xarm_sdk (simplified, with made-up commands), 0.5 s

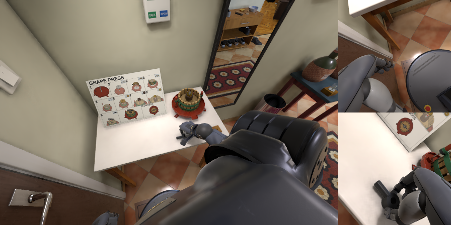R 329 -365 21, 0 0 -100, 100 -10 0, 15, tips 15 24 124, 17 62 126, 7 44 69, -10 40 60, -21 40 54. L 180 129 60, -48 -8 -87, -87 13 47, 96, tips 15 12 123, 21 -106 124, 4 -106 125, -13 -107 122, -28 -104 102. Base. Head -39 53. Camera 89 -75 743, 48 -36 -80, -63 -78 -2
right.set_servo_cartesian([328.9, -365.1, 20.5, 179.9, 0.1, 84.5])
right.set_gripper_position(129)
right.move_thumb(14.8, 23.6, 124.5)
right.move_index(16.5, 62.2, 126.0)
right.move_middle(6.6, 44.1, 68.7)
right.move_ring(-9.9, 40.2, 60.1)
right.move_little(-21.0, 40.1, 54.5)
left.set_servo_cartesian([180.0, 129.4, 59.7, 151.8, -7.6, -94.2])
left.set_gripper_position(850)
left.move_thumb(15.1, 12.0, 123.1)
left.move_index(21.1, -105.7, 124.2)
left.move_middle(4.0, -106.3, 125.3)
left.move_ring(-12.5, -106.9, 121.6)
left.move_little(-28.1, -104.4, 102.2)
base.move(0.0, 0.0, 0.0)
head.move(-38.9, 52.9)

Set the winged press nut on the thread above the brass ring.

right.set_servo_cartesian([352.7, -392.3, 82.7, 180.0, -0.4, 76.9])
right.set_gripper_position(2)
right.move_thumb(16.7, 44.4, 118.7)
right.move_index(19.1, 41.3, 118.0)
right.move_middle(6.6, 44.1, 64.3)
right.move_ring(-9.9, 41.2, 57.1)
right.move_little(-21.3, 41.0, 51.5)
left.set_servo_cartesian([180.0, 129.6, 59.6, 151.8, -7.6, -94.2])
left.move_middle(4.0, -106.2, 125.3)
base.move(-0.1, 0.0, 0.0)
